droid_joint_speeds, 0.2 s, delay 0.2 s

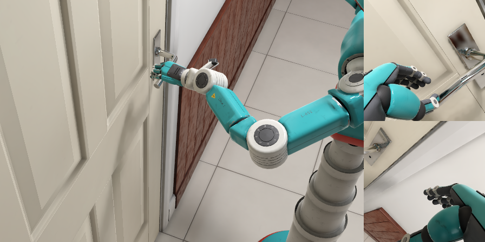R joints 95 40 -63 97 64 -96 49, 411 -126 1165, 0 0 -100, 100 0 0, 63, tips 10 -8 81, 14 69 82, 3 70 83, -8 70 80, -19 69 68. L joints 65 49 -66 95 34 -35 63, 478 124 1051, 41 -37 -84, -90 0 -44, 19, tips 11 -22 81, 14 -49 82, 3 -53 82, -8 -58 80, -18 -60 72. Torso joints 439. Camera 112 1072 2031, 21 -63 -75, -93 -37 4

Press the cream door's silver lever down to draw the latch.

[0.00, 0.01, 0.01, -0.01, 0.01, 0.00, -0.02, 0.00, 0.000, 0.000, 0.000, 0.000, 0.000, 0.000, 0.000, 0.000, 0.000, 0.000, 0.000, 0.000, 0.000, 0.000, 0.000, -0.03, -0.05, 0.01, -0.08, -0.03, 0.05, -0.01, 0.31, 0.000, 0.000, 0.000, 0.000, 0.000, 0.000, 0.000, 0.000, 0.000, 0.000, 0.000, 0.000, 0.000, 0.000, 0.000, 0.000]
